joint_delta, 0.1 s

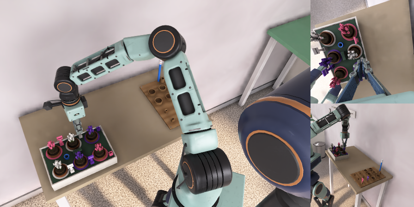R joints -123 -56 -121 99 -55 59 -24, 522 -150 110, 0 0 -100, 72 -69 0, 3. Torso joints 388. Base. Camera 117 355 1018, 13 -63 -77, -96 -28 7

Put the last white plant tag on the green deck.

R500500500500500500500515 B500500500
